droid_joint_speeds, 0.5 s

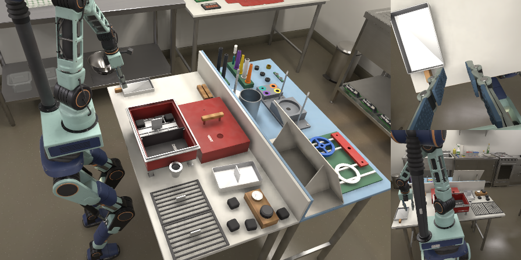R joints -37 9 19 134 -21 33 71, 267 266 931, 18 0 -98, 3 -100 1, 41. Torso joints 338. Base. Camera 54 -1099 1940, 30 65 -70, 93 -37 6

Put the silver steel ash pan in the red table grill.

[-0.67, 0.49, -0.18, -0.25, -0.82, -0.05, 1.21, 0.70, 0.000, 0.000, 0.000, 0.000]
